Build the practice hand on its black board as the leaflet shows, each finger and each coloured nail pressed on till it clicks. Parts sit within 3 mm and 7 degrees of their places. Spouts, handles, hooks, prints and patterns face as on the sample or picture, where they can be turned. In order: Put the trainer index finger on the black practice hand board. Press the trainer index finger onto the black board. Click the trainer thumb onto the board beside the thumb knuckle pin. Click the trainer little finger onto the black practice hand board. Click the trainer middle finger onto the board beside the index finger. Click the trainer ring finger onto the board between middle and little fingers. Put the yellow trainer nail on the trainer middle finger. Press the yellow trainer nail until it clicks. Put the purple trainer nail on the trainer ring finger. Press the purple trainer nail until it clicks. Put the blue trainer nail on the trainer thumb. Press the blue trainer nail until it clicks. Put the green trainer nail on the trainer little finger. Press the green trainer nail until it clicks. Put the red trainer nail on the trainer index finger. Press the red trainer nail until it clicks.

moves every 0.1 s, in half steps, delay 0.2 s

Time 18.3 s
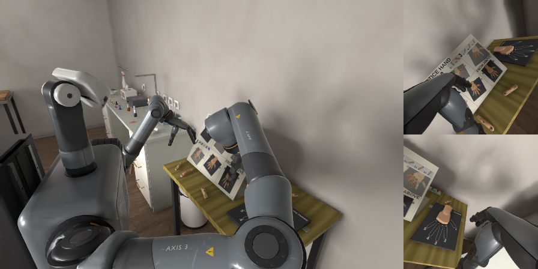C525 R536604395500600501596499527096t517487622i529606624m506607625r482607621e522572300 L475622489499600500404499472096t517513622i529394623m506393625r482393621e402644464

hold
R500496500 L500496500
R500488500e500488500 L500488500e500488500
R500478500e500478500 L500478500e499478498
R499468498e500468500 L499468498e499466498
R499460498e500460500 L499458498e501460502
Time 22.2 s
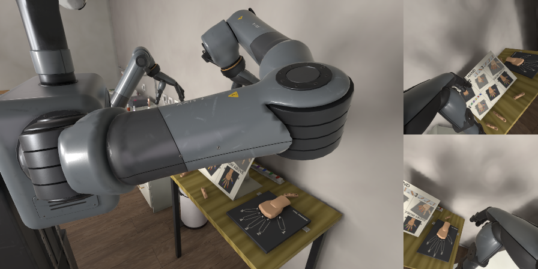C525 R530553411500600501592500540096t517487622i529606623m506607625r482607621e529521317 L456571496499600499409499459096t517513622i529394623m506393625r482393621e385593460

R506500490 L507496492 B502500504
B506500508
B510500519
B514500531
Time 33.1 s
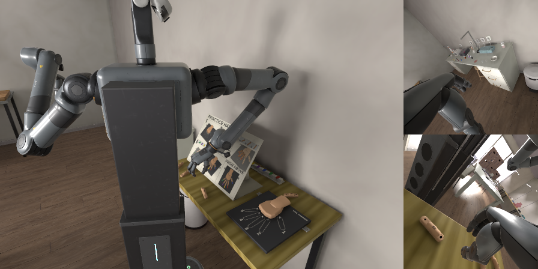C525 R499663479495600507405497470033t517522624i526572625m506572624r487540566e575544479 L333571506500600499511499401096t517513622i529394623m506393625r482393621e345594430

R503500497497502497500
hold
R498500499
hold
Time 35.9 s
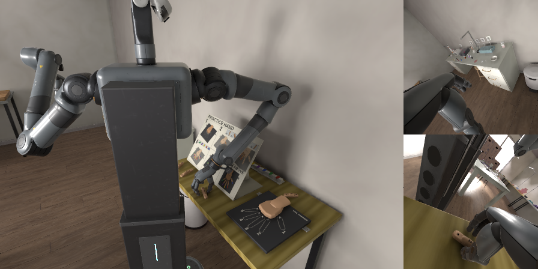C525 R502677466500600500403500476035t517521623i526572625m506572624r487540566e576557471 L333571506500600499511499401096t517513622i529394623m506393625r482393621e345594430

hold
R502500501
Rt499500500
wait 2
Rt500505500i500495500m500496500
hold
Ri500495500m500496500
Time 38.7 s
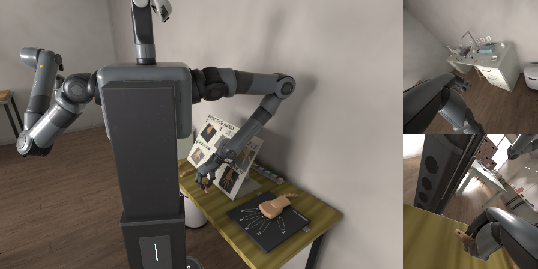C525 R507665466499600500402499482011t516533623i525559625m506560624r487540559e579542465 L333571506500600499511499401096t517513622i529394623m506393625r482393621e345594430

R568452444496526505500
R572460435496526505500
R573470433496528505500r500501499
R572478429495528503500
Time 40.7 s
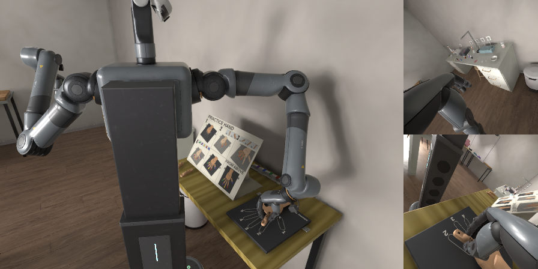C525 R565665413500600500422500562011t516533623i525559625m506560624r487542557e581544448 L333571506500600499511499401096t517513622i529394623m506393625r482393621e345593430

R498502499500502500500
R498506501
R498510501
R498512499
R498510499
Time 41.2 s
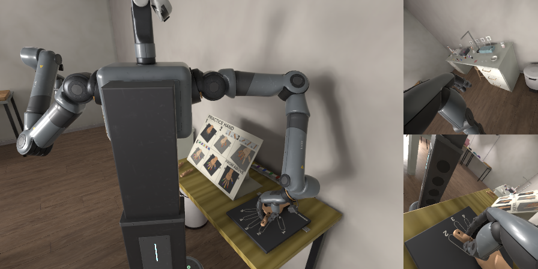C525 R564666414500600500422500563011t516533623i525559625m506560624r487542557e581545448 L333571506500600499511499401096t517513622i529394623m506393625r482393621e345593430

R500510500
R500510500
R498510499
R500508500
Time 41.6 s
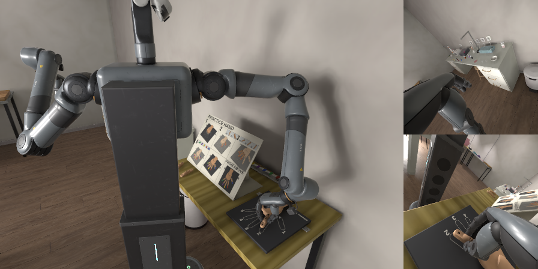C525 R564669413500600500422500563011t516533623i525559625m506560624r487542557e581547448 L333571506500600499511499401096t517513622i529394623m506393625r482393621e345593430

R500508500
R500508500
R500510500
R500510500
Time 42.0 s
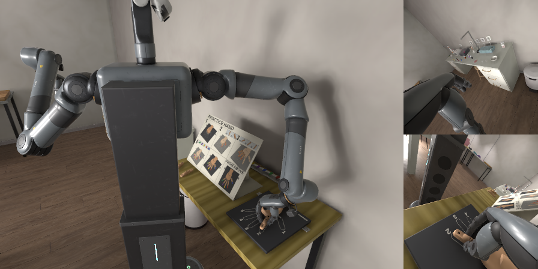C525 R564671413500600500422500563011t516533623i525559625m506560624r487542557e581549448 L333571506500600499511499401096t517513622i529394623m506393625r482393621e345593430

R500508500
R500508500
R498508499
R498506499
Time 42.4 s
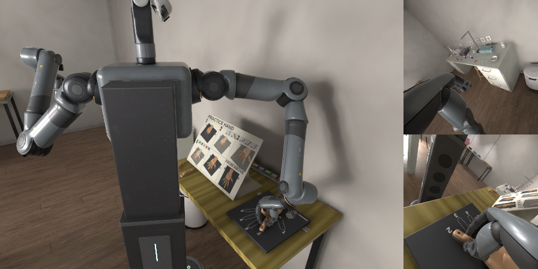C525 R564673414500600501422500563011t516533623i525559625m506560624r487542557e581551448 L333571506500600499511499401096t517513622i529394623m506393625r482393621e345593430

R499506498
R499506498
R500498500
hold
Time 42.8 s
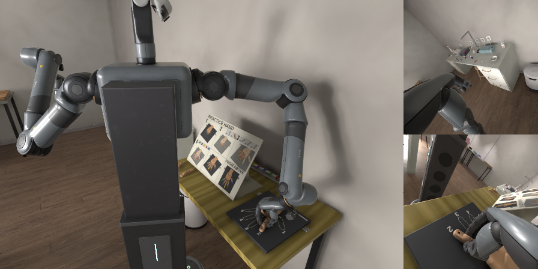C525 R564674414500600501422499563011t516533623i525559625m506560624r487542557e581552447 L333571506500600499511499401096t517513622i529394623m506393625r482393621e345593430

hold
hold
hold
hold
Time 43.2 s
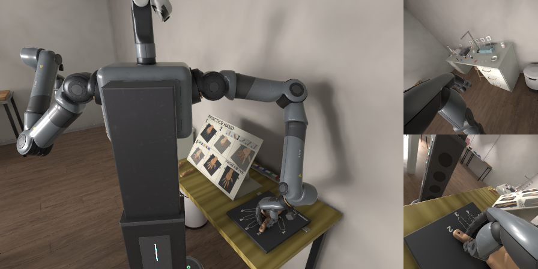C525 R564674414500600501422499563011t516533623i525559625m506560624r487542557e581551447 L333571506500600499511499401096t517513622i529394623m506393625r482393621e345593430

R499500498t503519493i499489496m500491495r500501500
Rt501503499i500498499m500498499r500501500
Rt500499500i500501500m500501500r500499500
Rt500499500i500502500m500502500r500499500
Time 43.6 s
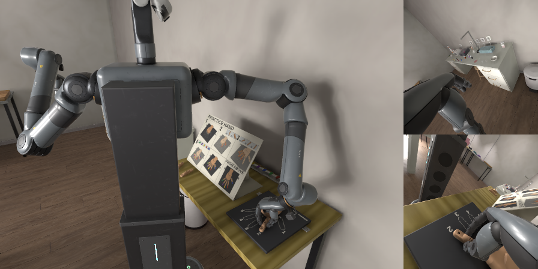C525 R564674414500600501422499563012t516532623i525559625m506560624r486543557e581552447 L333571506500600499511499401096t517513622i529394623m506393625r482393621e345593430

Rt500499500i500502500m500502500
Rt500498500i500502500m500502500
Rt501496500i501505500m500505500r500499503
Rt501497500m500504500r500499505
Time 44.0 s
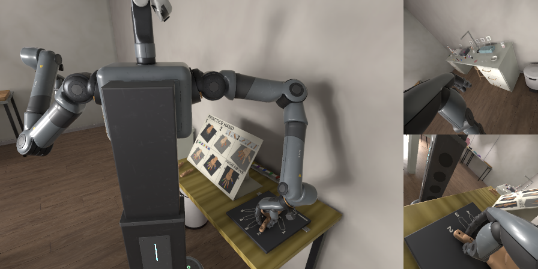C525 R564674413500600500422500563017t516530624i525562625m506563624r487542557e581552447 L333571506500600499511499401096t517513622i529394623m506393625r482393621e345593430

Rm500502500r500500507
Ri500501500r500499506
R500496500r500500505
R500488500
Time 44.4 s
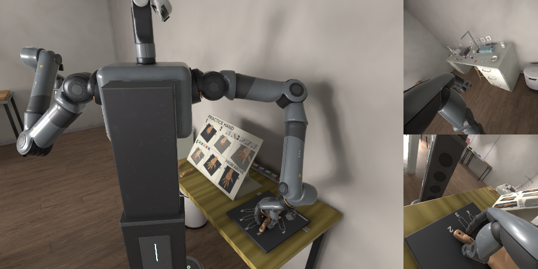C525 R564674413500600500422500563023t517527623i525566625m506566624r487541563e581552447 L333571506500600499511499401096t517513622i529394623m506393625r482393621e345593430

R499480502
R500472506503500505500t500501500r500500501
R502472515506500508500
R501482527507500510500
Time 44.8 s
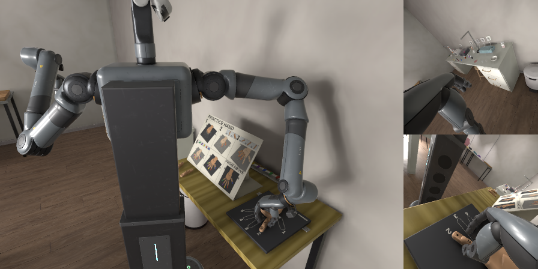C525 R564670414499600501422498563023t517527623i525566625m506566624r487541566e581548448 L333571506500600499511499401096t517513622i529394623m506393625r482393621e345593430

R499494533509500511500
R499504527508500509500
R499506516505500505500
hold
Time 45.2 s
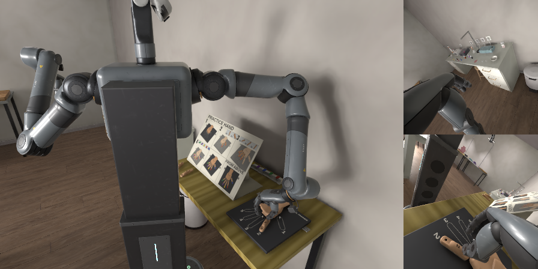C525 R563668420492599507423489562023t517528623i525566625m506566624r487540567e581547448 L333571506500600499511499401096t517513622i529394623m506393625r482393621e345593430

hold
hold
R502504501
R502506501
R502506501
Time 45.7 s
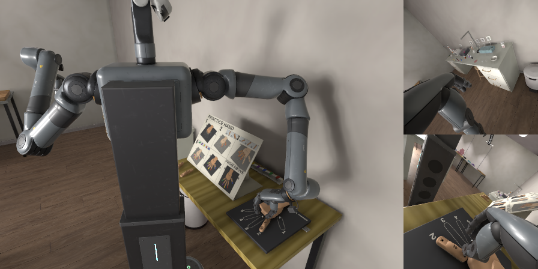C525 R563668421490599508423488562023t517528623i525566625m506566624r487540567e581548448 L333571506500600499511499401096t517513622i529394623m506393625r482393621e345593430

R502508499
R501510498
R500512500
R499518502t500497501
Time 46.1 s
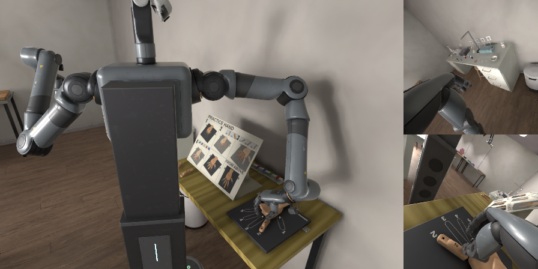C525 R564669421491599507423488562021t517530623i525566625m506566624r487540567e581549448 L333571506500600499511499401096t517513622i529394623m506393625r482393621e345593430

R499522502
R497526503t501494502
R496528505t501493502
R496528505t502491503
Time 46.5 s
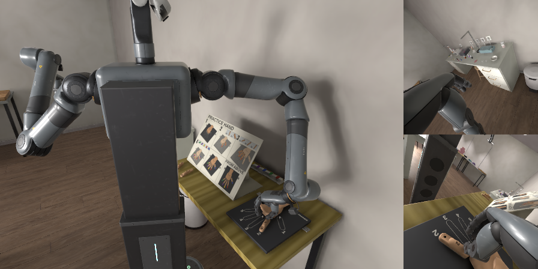C525 R564670420492599507423490563018t516533622i525566625m506566624r487540567e581549448 L333572506501600499511499401096t517513622i529394623m506393625r482393621e345593430

Rt502490503
R496528507t502488503
Rt503487504
Rt503485504
Rt503485504
R496530505t503484504
Rt503483504
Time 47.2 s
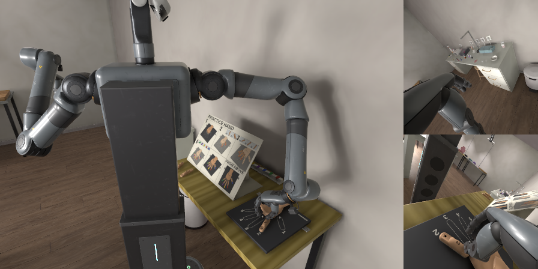C525 R564670420492600506423490563018t516533622i525566625m506566624r487540567e581549448 L332572506501600499511499401096t517513622i529394623m506393625r482393621e345593430

R497532503t503482503
Rt503481503
Rt503480503
Rt503479503
Rt504479503
Rt504478503
Rt504477503
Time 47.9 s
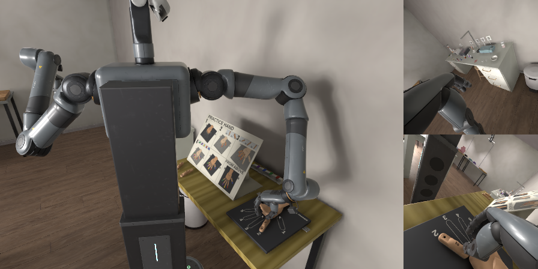C525 R564669420493600506423490562019t517531623i525566625m506566624r487540567e581549448 L332572506501600499511499401096t517513622i529394623m506393625r482393621e345593430

Rt504477502
Rt504476502
R500536500
Rt504477502
Rt504476503
hold
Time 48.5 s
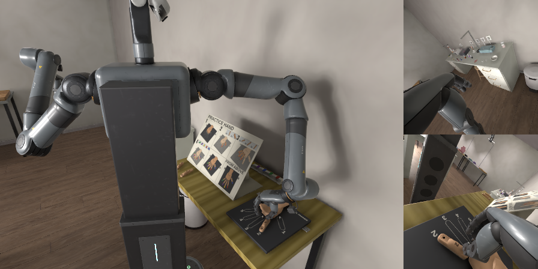C525 R564669421493600506423491563021t517529623i525566625m506566624r487540567e581549448 L332572506501600499511499401096t517513622i529394623m506393625r482393621e345593430

Rt504476503
R502534499
R502528499t504476502
R501520498
R501504498
R503490497
R501480498t499500500
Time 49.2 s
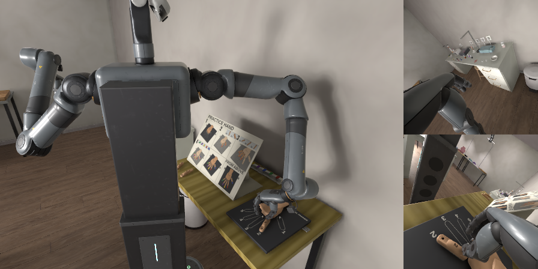C525 R563669421492599507423490562026t518525624i525566625m506566624r487540567e581548448 L332572506501600499511499401096t517513622i529394623m506393625r482393621e345594430

R498478501t497516499
R495488503t497519499
hold
Rt499507499 L501502498
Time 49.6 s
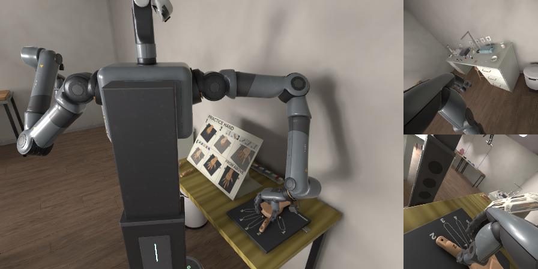C525 R564666421491599508423488562033t518517625i525566625m506566624r487540567e581545448 L333571506500600499511499401096t517513622i529394623m506393625r482393621e345593430

R502502501
Rt500499499i500503500m500503500 L502500499
R500496500500504500500t500494500i501507500m500507501 L499500502
R501488502500506500500m500506500
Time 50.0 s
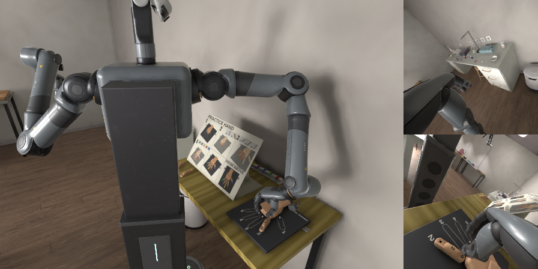C525 R564665421490599508423488562023t517527624i525567625m506566624r487540567e581545448 L333571506500600499511499401096t517513622i529394623m506393625r482393621e345593430

R510480507498512499500t500495500m500504500
R521476514498518499500i500501500
R540474526499526498500
R556476539499530498500
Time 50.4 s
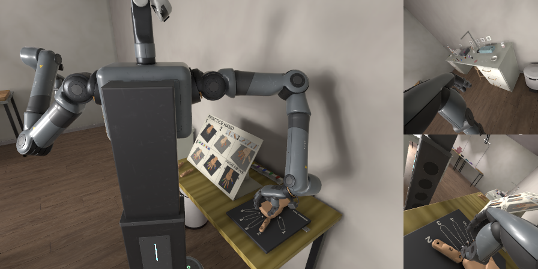C525 R565662422491599507427489568036t517521624i526573625m506573624r487540567e581541449 L333571506500600499511499401096t517513622i529394623m506393625r482393621e345593430

R569482549497534497500
R578488555495534496500
R581494558495534496500
R583498559497534497500
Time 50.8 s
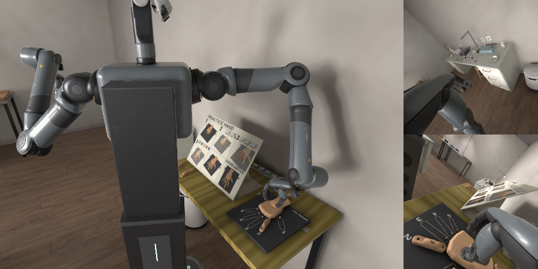C525 R578657431495600507445491583036t517521624i526573625m506573624r487540567e581535450 L333571506500600499511499401096t517513622i529394623m506393625r482393621e345593430

R584500557497534497500
R583504559495532496500
R584510557495532496500
R580512556495534496500
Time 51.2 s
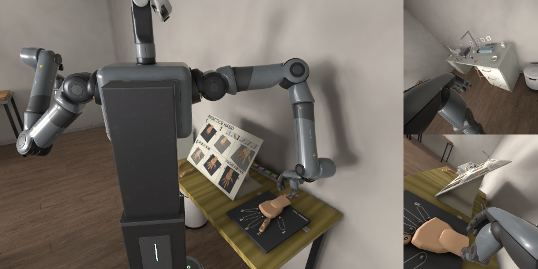C525 R596657444498600504468495595036t517521624i526573625m506573624r487540567e580534451 L333571506500600499511499401096t517513622i529394623m506393625r482393621e345593430

R573518552494534498500
R563522543496532499500e501522513
R545524532499528498500
R528524518499522498500
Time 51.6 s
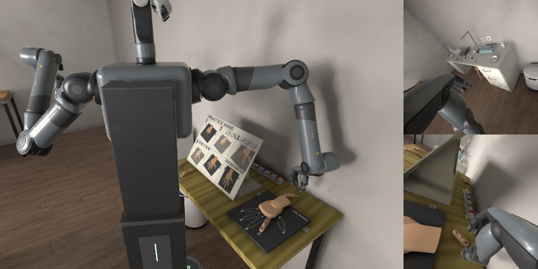C525 R613660456499600501492499600036t517521624i526573625m506573624r487540567e581537453 L333571506500600499511499401096t517513622i529394623m506393625r482393621e345593430

R512520508499514498500
R503514503498508499500
hold
R500502500
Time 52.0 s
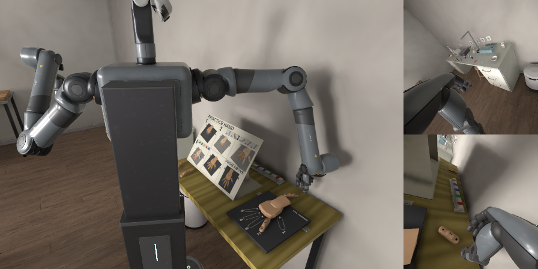C525 R619664459500600500507500600036t517521624i526573625m506573624r487540567e581541454 L333571506500600499511499401096t517513622i529394623m506393625r482393621e345593430

hold
hold
R491502502t500499500i500501500m500501500
R484504504
R473508507
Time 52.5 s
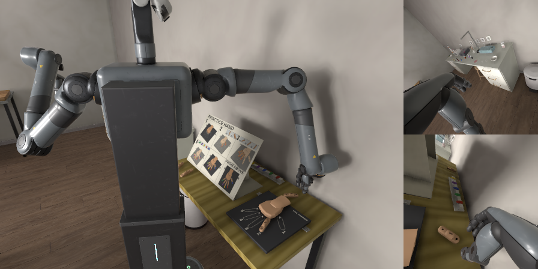C525 R618665459500600499508501600036t517520624i526573625m506573624r487540567e581541454 L333571506500600499511499401096t517513622i529394623m506393625r482393621e345593430

R462512510501498498500
R460520509501496498500
R466528509500496500500
R477536506
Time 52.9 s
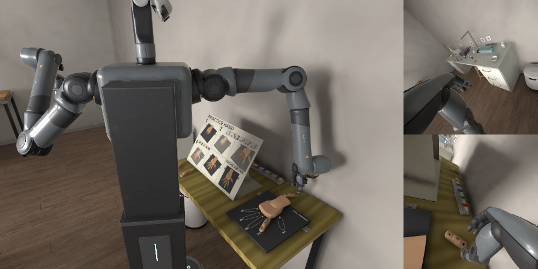C525 R611668461501600500506500600038t517520624i526574625m506574625r487540567e581540455 L333571506500600499511499401096t517513622i529394623m506393625r482393621e345593430

R487538502
R496532499
R498520499
R500510500
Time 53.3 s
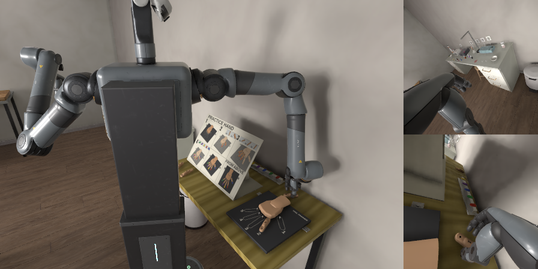C525 R608675462500600500506500600038t517520624i526574625m506574625r487540567e581546455 L333571506500600499511499401096t517513622i529394623m506393625r482393621e345593430

R500502500
hold
hold
Rt500503500i500497500m500497500 L502500501
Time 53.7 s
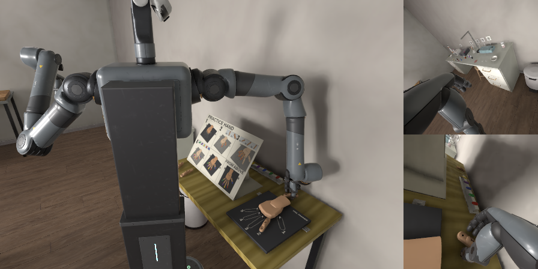C525 R608676462500600500506500600038t517520624i526574625m506574625r487540567e581547455 L333571506500600499511499401096t517513622i529394623m506393625r482393621e345593430

Rt500505500i499495500m500495500
Rt500505500m500495500
Rt500505500i499494500m500495500
Rt500504500i499494500m500495500
Rt500504500i499494500m500495500
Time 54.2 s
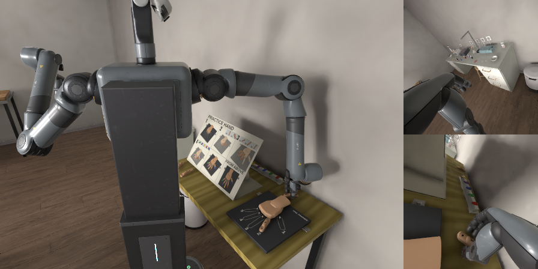C525 R608676462500600500506500600029t517524624i526570625m506569625r487540567e581547455 L333571506500600499511499401096t517513622i529394623m506393625r482393621e345593430

Rt500504500i499494500m500495500
Rt500504500i499493500m500495500
Rt500504500i499493499m500495500
Rt500499500m500500499
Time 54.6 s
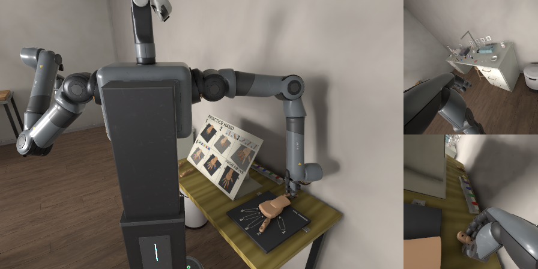C525 R608676462500600500506500600019t517529624i525564625m506563625r487540567e581547455 L333571506500600499511499401096t517513622i529394623m506393625r482393621e345593430

Rt501512497i499494498m500495498r500500499
Rt503525491i499489496m500490495r500500497
R500500500t504534486i499485494m500486494
R500492500i499484493r500500497
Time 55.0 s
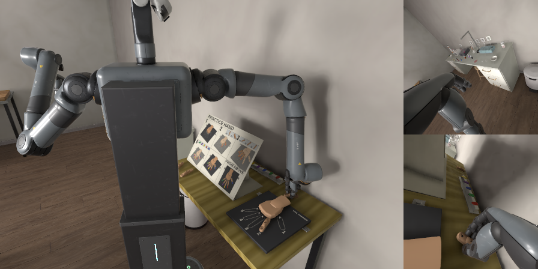C525 R608676462500600500506500600016t517529624i525560625m506561624r487540566e581547455 L333571506500600499511499401096t517513622i529394623m506393625r482393621e345593430

R500482500500498500500i499483493m500485493r500500497
R500470500502494501500r500500497
R498464499502490501500r500500497
R496458493500484500500
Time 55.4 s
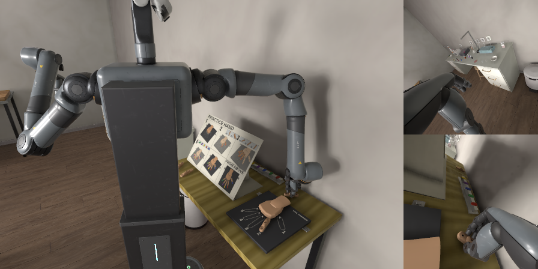C525 R608674462500600500504500600013t516531623i525561625m506561624r487540562e581544455 L333571506500600499511499401096t517513622i529394623m506393625r482393621e345593430

R492458485500474500500r500500497
R486460475500468500500
R482466468500464500500
R478472460499462502500r500501498
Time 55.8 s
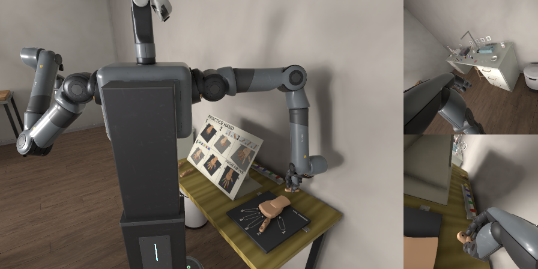C525 R606665460501600500489500599013t516531623i525561625m506561624r487541559e580536454 L333571506500600499511499401096t517513622i529394623m506393625r482393621e345593430

R475478456499462502500
R474484453501464502500
R472486453501464502500t505531487r500502499
R472490451500462500500
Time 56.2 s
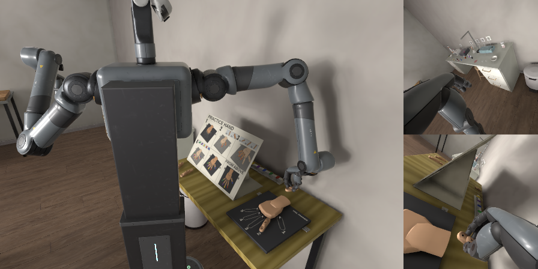C525 R601659451501600500462500592013t516531623i525561625m506561624r487541557e580533452 L333571506500600499511499401096t517513622i529394623m506393625r482393621e345593430

R472494451500462500500
R471498450499464502500
R471500448499464502500
R471502450500462500500
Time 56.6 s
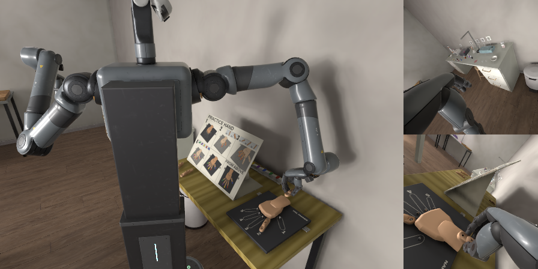C525 R595657440501600500437500578013t517531623i525561625m506561624r486543556e580534451 L333571506500600499511499401096t517513622i529394623m506393625r482393621e345593430

R472504451500462500500
R472506451500462500500
R474508453500462500500
R473512455499464502500e500514506
